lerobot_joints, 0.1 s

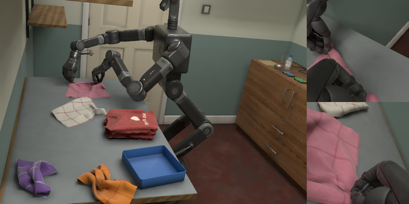R joints 79 23 -84 63 99 -51 -35, 601 -58 25, 0 0 -100, 41 91 0, 0, tips 20 52 120, 21 62 127, 4 45 123, -13 48 122, -28 50 109. L joints 47 17 -57 109 33 -87 52, 428 -37 28, -17 -16 -97, -94 33 11, 0, tips 15 -44 124, 21 -52 126, 4 -50 126, -13 -47 122, -28 -49 109. Torso joints 274. Base. Camera 636 1921 784, -26 -88 -40, -96 23 13
{"right_j1.pos": 78.6, "right_j2.pos": 23.3, "right_j3.pos": -84.3, "right_j4.pos": 62.5, "right_j5.pos": 98.6, "right_j6.pos": -51.5, "right_j7.pos": -34.5, "right_grip.pos": 0, "right_thumb_x.pos": 19.7, "right_thumb_y.pos": 52.2, "right_thumb_z.pos": 120.4, "right_index_x.pos": 21.4, "right_index_y.pos": 62.5, "right_index_z.pos": 126.8, "right_middle_x.pos": 4.1, "right_middle_y.pos": 44.5, "right_middle_z.pos": 122.6, "right_ring_x.pos": -12.6, "right_ring_y.pos": 47.6, "right_ring_z.pos": 121.8, "right_little_x.pos": -27.5, "right_little_y.pos": 49.8, "right_little_z.pos": 109.3, "left_j1.pos": 47.3, "left_j2.pos": 16.5, "left_j3.pos": -56.9, "left_j4.pos": 108.9, "left_j5.pos": 33.2, "left_j6.pos": -86.7, "left_j7.pos": 51.6, "left_grip.pos": 0, "left_thumb_x.pos": 15.5, "left_thumb_y.pos": -44.4, "left_thumb_z.pos": 123.9, "left_index_x.pos": 21.1, "left_index_y.pos": -51.7, "left_index_z.pos": 126.1, "left_middle_x.pos": 3.8, "left_middle_y.pos": -50.3, "left_middle_z.pos": 125.9, "left_ring_x.pos": -12.7, "left_ring_y.pos": -47.5, "left_ring_z.pos": 122.1, "left_little_x.pos": -27.6, "left_little_y.pos": -48.9, "left_little_z.pos": 109.1, "t1.pos": 274.4, "forward.pos": 0.0, "left.pos": 0.0, "turn_left.pos": 0.0}

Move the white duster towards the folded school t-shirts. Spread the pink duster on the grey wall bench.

{"right_j1.pos": 78.6, "right_j2.pos": 23.2, "right_j3.pos": -84.2, "right_j4.pos": 62.1, "right_j5.pos": 98.7, "right_j6.pos": -51.6, "right_j7.pos": -34.9, "right_grip.pos": 0, "right_thumb_x.pos": 17.6, "right_thumb_y.pos": 61.1, "right_thumb_z.pos": 116.1, "right_index_x.pos": 20.4, "right_index_y.pos": 46.0, "right_index_z.pos": 121.1, "right_middle_x.pos": 4.3, "right_middle_y.pos": 43.6, "right_middle_z.pos": 122.0, "right_ring_x.pos": -12.6, "right_ring_y.pos": 47.6, "right_ring_z.pos": 121.8, "right_little_x.pos": -27.5, "right_little_y.pos": 49.7, "right_little_z.pos": 109.3, "left_j1.pos": 47.5, "left_j2.pos": 15.8, "left_j3.pos": -58.2, "left_j4.pos": 109.3, "left_j5.pos": 31.3, "left_j6.pos": -87.6, "left_j7.pos": 52.1, "left_grip.pos": 0, "left_thumb_x.pos": 18.0, "left_thumb_y.pos": -65.2, "left_thumb_z.pos": 114.6, "left_index_x.pos": 19.7, "left_index_y.pos": -38.2, "left_index_z.pos": 120.8, "left_middle_x.pos": 4.9, "left_middle_y.pos": -43.9, "left_middle_z.pos": 123.1, "left_ring_x.pos": -12.6, "left_ring_y.pos": -48.1, "left_ring_z.pos": 122.0, "left_little_x.pos": -27.6, "left_little_y.pos": -48.9, "left_little_z.pos": 109.1, "t1.pos": 274.3, "forward.pos": 0.0, "left.pos": 0.0, "turn_left.pos": 0.0}
